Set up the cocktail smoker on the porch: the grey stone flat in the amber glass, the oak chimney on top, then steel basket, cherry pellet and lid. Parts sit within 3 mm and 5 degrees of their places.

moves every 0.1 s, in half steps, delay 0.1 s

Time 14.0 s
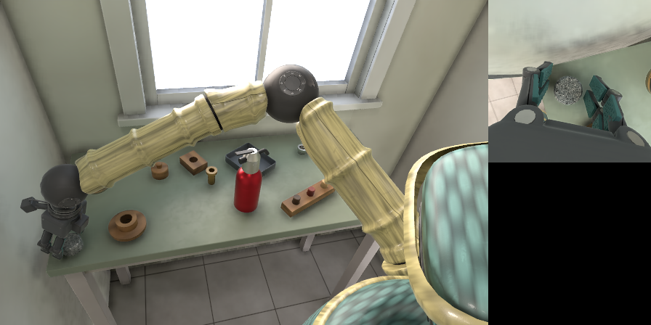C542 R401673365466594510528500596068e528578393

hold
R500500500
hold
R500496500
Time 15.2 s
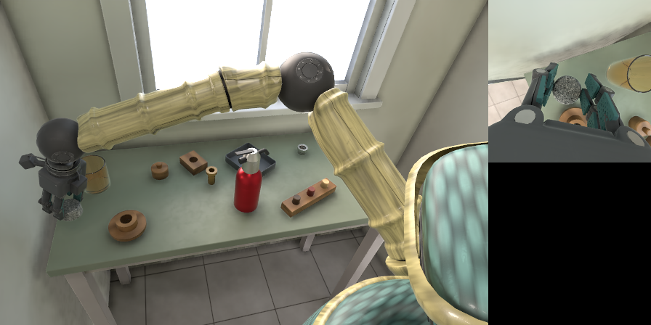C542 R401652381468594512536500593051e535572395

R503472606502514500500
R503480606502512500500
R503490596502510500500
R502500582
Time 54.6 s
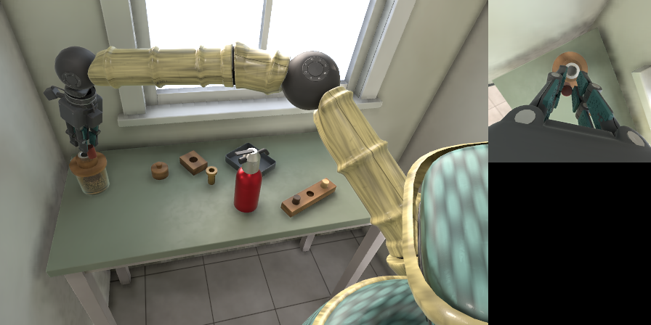C542 R404635415475596514548500588020e539573398

R500500500
hold
R500500500
hold
hold
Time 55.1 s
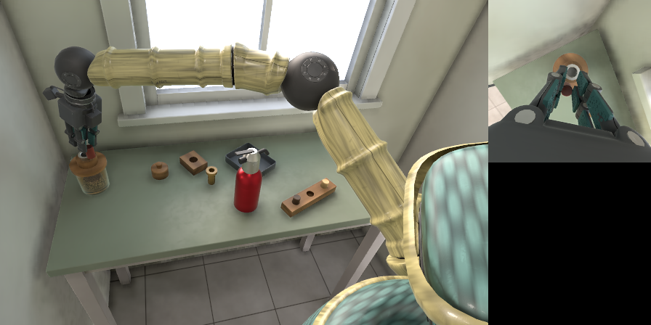C542 R404635415474596514548500588020e538573398

hold
R486500510
R475502521
R471508523
R474508517
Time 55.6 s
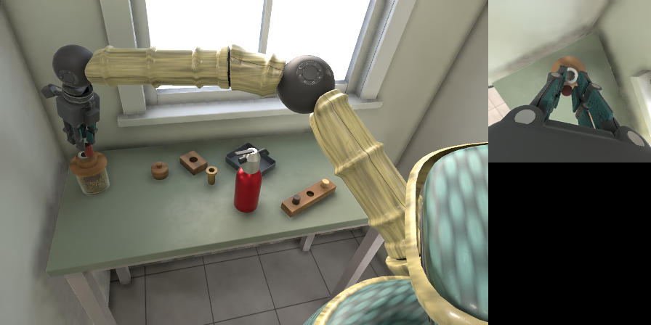C542 R401635418474596513548500588020e535576397

R482506512
R490508506
R496512502
R500514502
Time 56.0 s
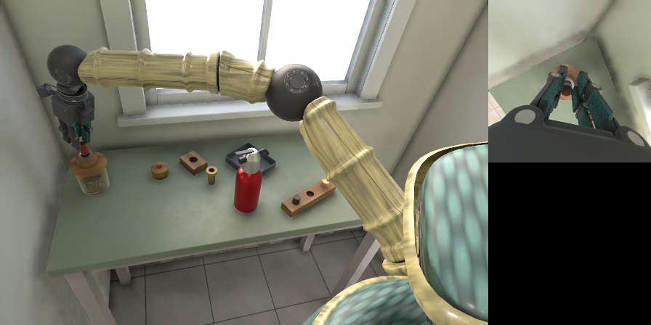C542 R397637421475596514548500588020e531579396

R500522500
R500530500
R500526500
R502516500
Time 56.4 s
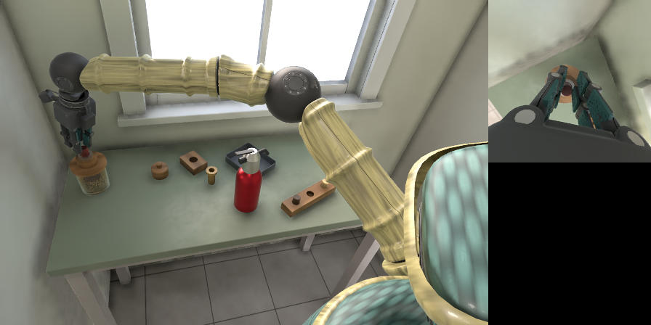C542 R397642421474596514548500588020e531581397

R502506498
hold
hold
R498502500500500500540
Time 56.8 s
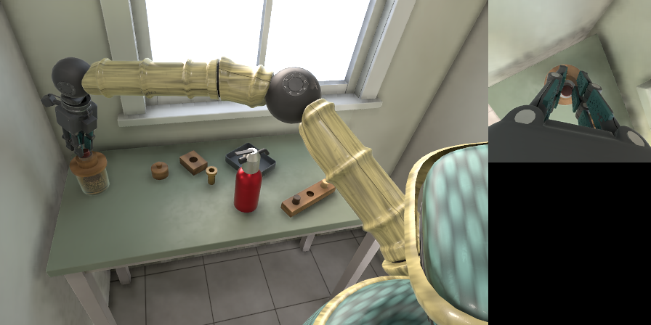C542 R397644421474596514548500588020e531582397

R500496500500500500540
R506476500500502500540
R518458502500504502527
R552468509502506502500
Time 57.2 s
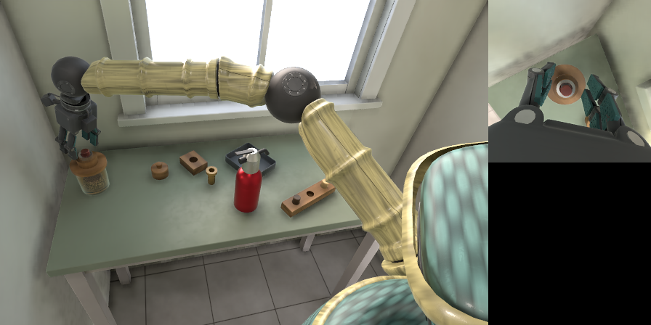C542 R397642421475596514548500588061e531581397

R584490516502506502500
R605508519502508502500e601452537
R607520517500510502500e601458533
R603532517500510502500
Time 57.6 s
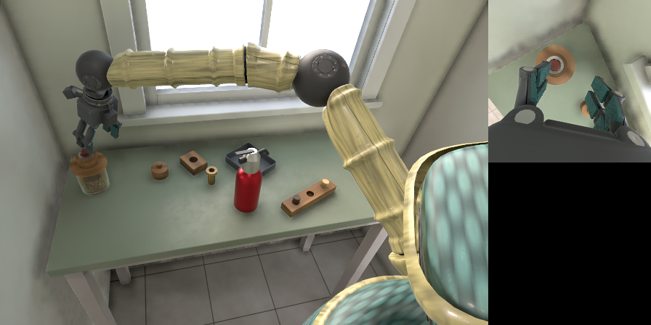C542 R413639424473595517552499585073e547572403

R601540519500510502500
R597550523500510502500
R587556524502510502500
R567562524500508500500
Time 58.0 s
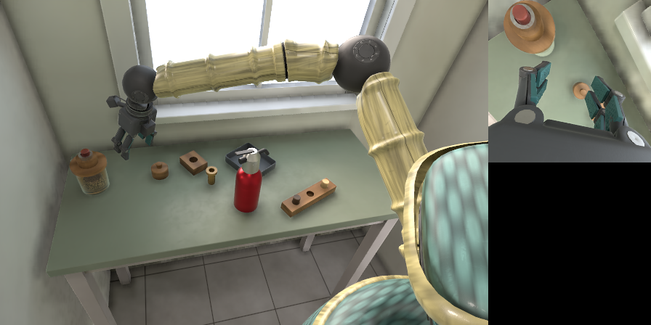C542 R434647428472594520559500581073e567566409

R547560523500506500500
R529548519
R516532512
R506514504
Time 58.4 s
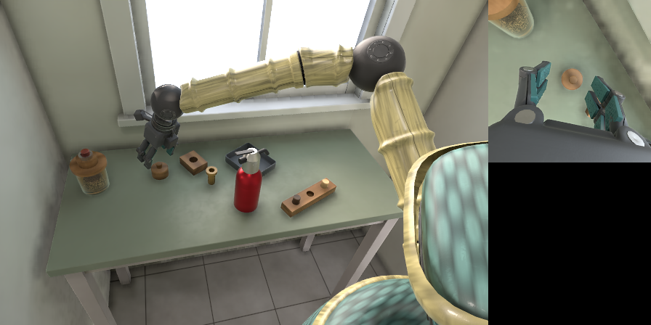C542 R446660433472594522562500578073e576568413

hold
hold
hold
hold
R496516506500500500496
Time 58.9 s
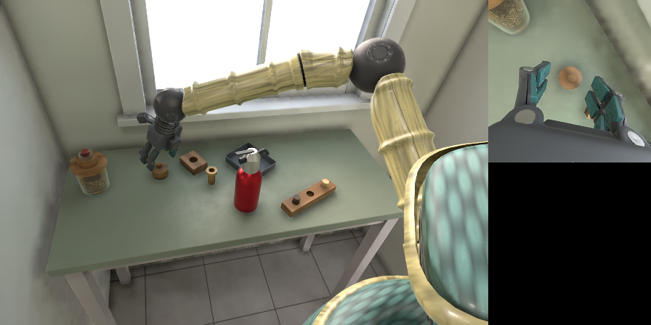C542 R447661434473594522562500578073e576569414

R492534512
R490548514
R488548514
R490538510
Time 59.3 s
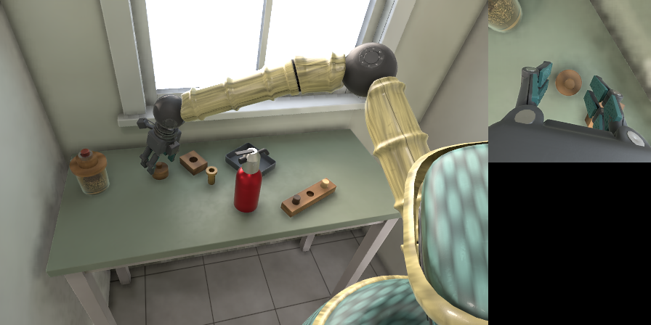C542 R445669436473594521562500578069e574573415

R492526506
R496514502
hold
hold
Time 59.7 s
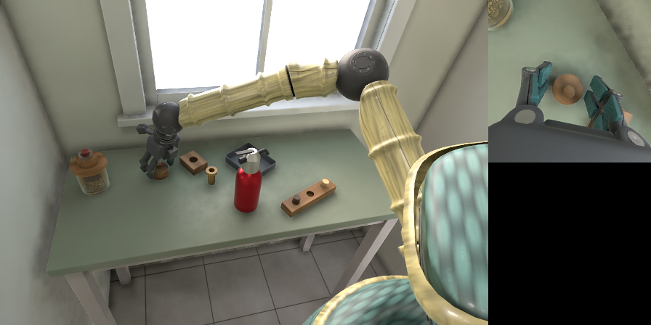C542 R444674437473594522562500578069e571576417

hold
hold
R500498500500500500480
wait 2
R500500498
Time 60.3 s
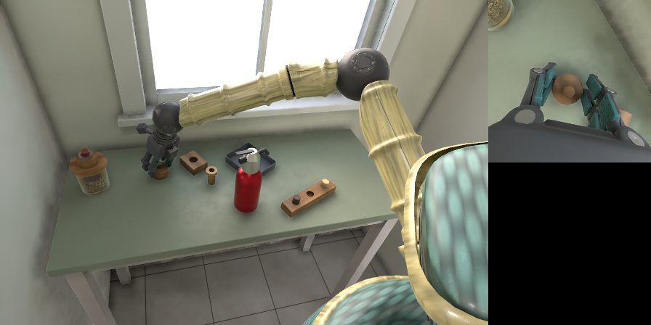C542 R444674437473594522562500578053e571576417

R500500498500500500494
hold
R498488500
R496464498500498500500
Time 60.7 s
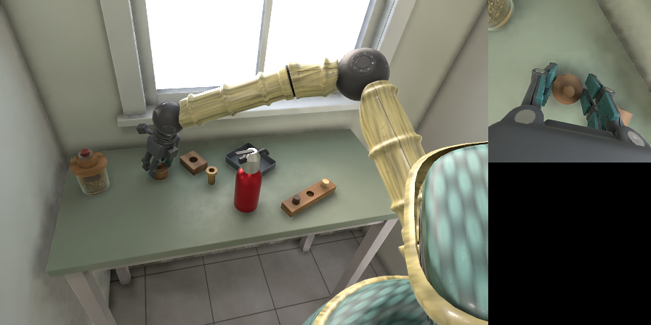C542 R444673437473594522562500578052e571576417

R488438492500496500500
R476420485500494498500
R457416475500492498500
R443418466500490500500
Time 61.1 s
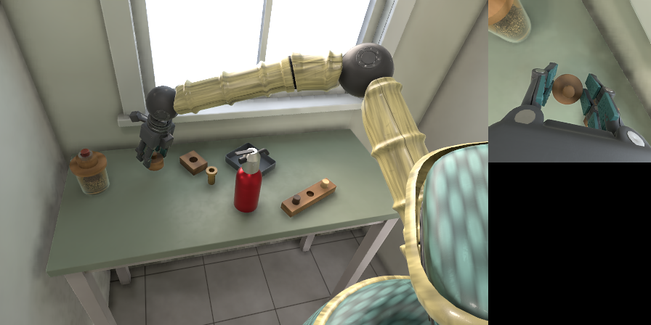C542 R440660435472594521559500580052e571573415

R435428462500488500500
R429434460500488500500
R425440456500490502500
R423444452500492502500
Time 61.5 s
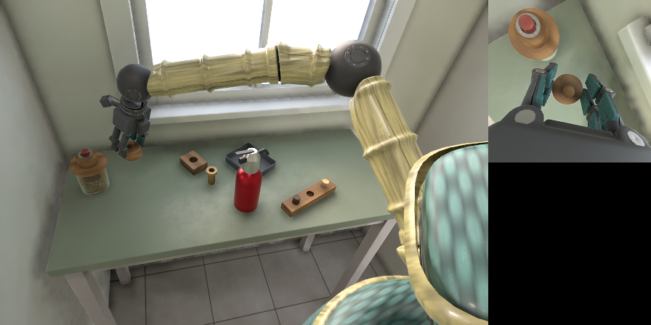C542 R425644427471594518553500585052e562570410

R427454456502492500500
R433468460502494500500e439498464
R443480468500496502500e451500469
R461490477
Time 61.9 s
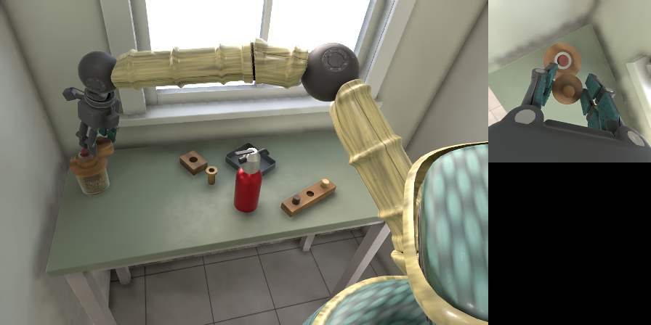C542 R410636418470594517548500588052e549570402

R480498487
hold
hold
hold
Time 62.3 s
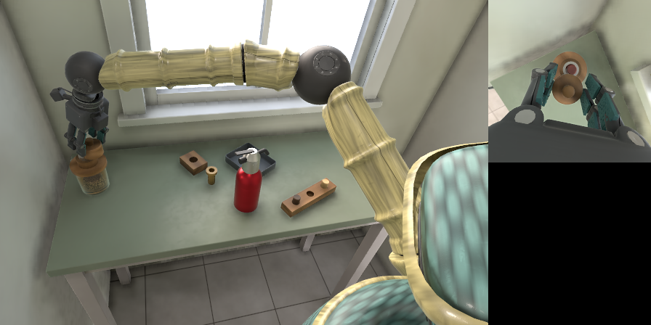C542 R406635415469594516548500588052e544570399

hold
hold
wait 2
R484500508
R468502519
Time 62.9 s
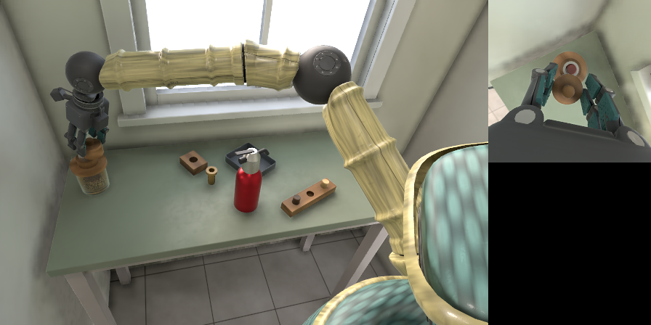C542 R406635415469594516548500588052e544570399

R461506521
R467508519
R480508511
R490508506
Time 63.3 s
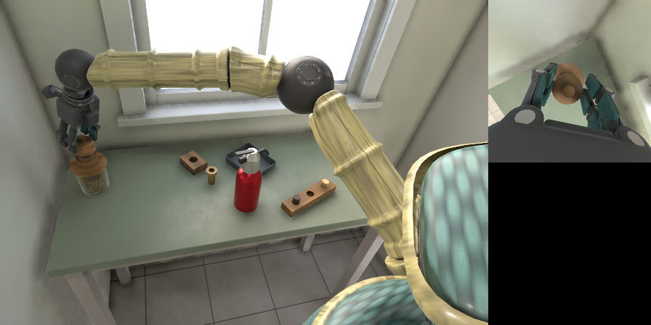C542 R399636420470594516548500588052e536575398

R496516502
R498524500
R500524500
R500518500
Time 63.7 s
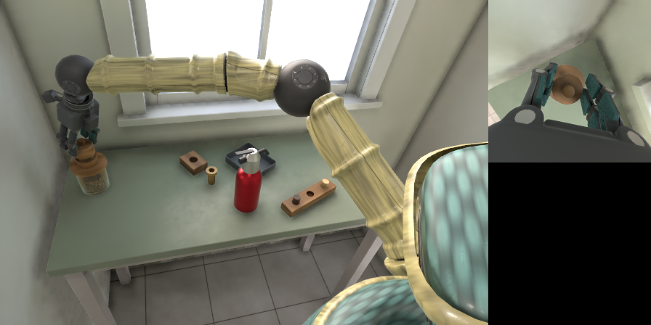C542 R398641420469594517548500588052e535577398

R500514498
R500512498
R500508500
hold
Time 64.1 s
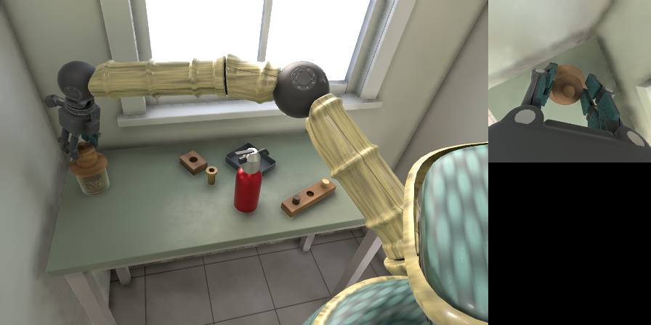C542 R398643420469594517548500588052e535579399

hold
R500504500500500500526
R500500500
R500478500
R502450498
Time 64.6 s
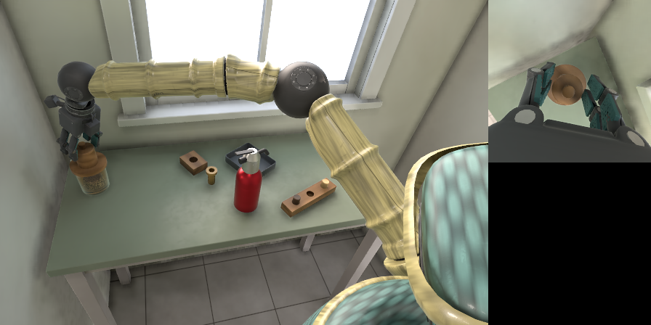C542 R398644420469594516548500588071e535579399

R514426490
R526418485
R537422481
R539436479
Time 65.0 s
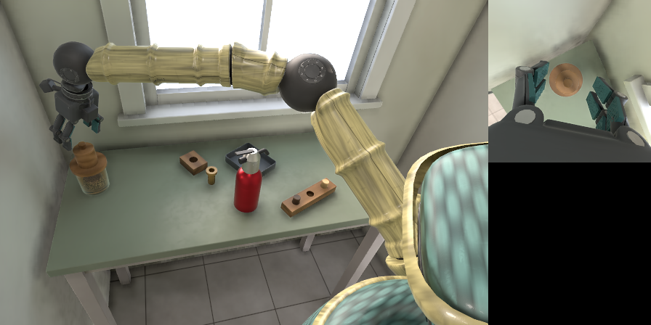C542 R401630419469594517548500588078e538573397

R532456483
R522474489
R510486494
hold
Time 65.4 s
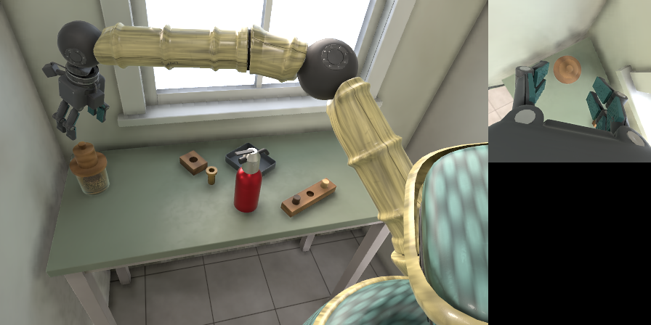C542 R408619415469594517548500588078e545565397

hold
hold
hold
hold
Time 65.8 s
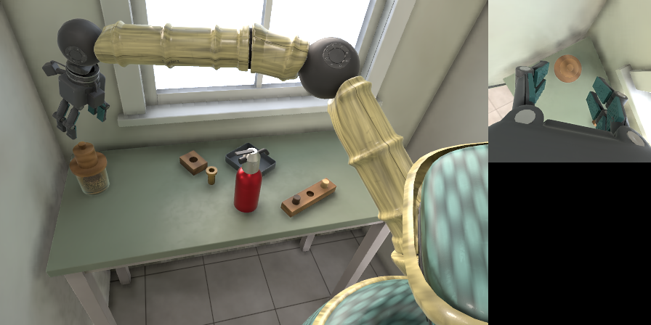C542 R408619415469594516548500588078e546565397

hold
hold
hold
hold
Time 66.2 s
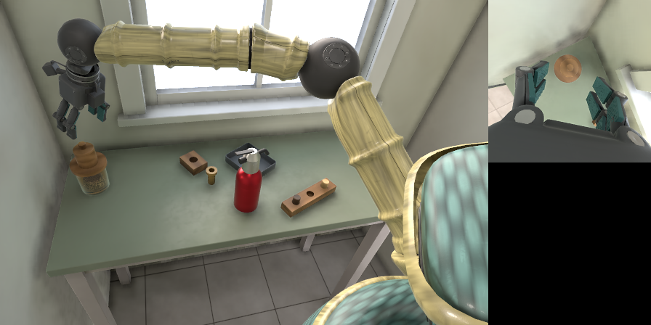C542 R408619415469594516548500588078e546565397

hold
hold
hold
hold
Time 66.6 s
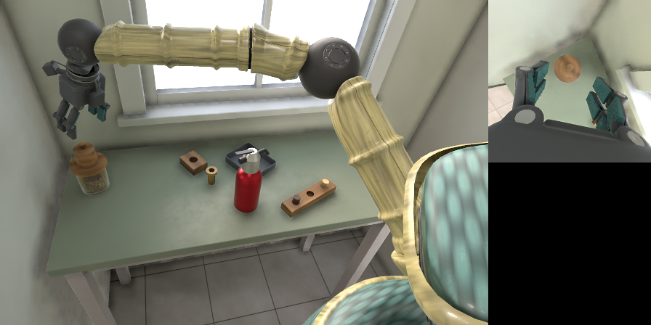C542 R408619415469594516548500588078e546565397

done
